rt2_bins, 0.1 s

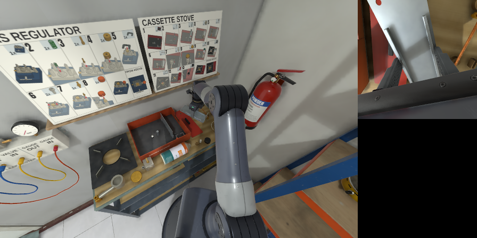R 629 197 890, 6 2 -100, 94 -35 5, 61. Base. Camera 18 172 1497, 65 15 -75, 23 -97 0

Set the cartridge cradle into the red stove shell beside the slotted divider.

0 125 132 131 127 127 143 144 128 128 128
